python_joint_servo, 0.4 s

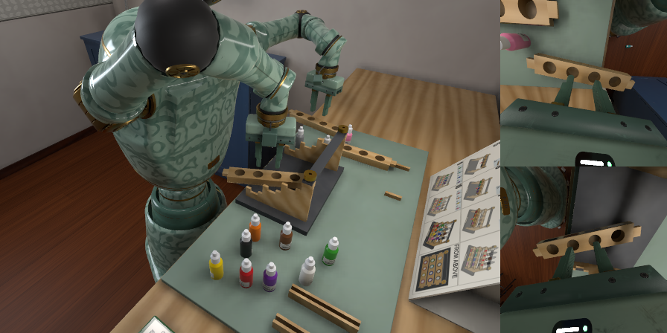R joints 141 13 -117 124 132 -67 -1, 366 -35 910, -1 1 -100, 91 42 0, 36. L joints 121 83 -104 138 129 -110 -10, 366 328 897, 1 0 -100, -98 18 -1, 36. Torso joints 211. Base. Camera 617 -545 1347, -40 67 -63, 85 52 2
right.servo_j([2.453, 0.235, -2.049, 2.171, 2.308, -1.173, -0.022])
right.gripper.move(0.036)
left.servo_j([2.110, 1.442, -1.808, 2.403, 2.248, -1.912, -0.177])
left.gripper.move(0.036)
torso.move(0.211)
base.move(0.000, 0.000, 0.000)

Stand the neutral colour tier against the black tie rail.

right.servo_j([2.456, 0.234, -2.047, 2.177, 2.306, -1.171, -0.017])
left.servo_j([2.114, 1.449, -1.806, 2.412, 2.253, -1.917, -0.171])
base.move(-0.017, 0.000, 0.000)
